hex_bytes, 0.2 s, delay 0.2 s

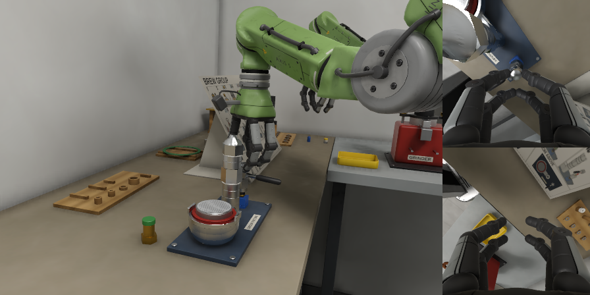R 318 117 1137, 0 100 0, -47 0 88, 31, tips 18 -23 146, 18 24 147, -18 24 147, -18 -24 147. L 65 185 683, 0 100 0, -48 0 88, 15, tips 19 15 146, 18 -16 146, -18 -6 143, -18 6 143. Base. Camera 287, 1 22 97, 100 -3 0

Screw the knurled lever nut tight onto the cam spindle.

800800800800800800C068008008008008008008008008008008008007FF7F580A8017FD8B9FDE7FB81D8098007D38148007DF81B80081480E800800800
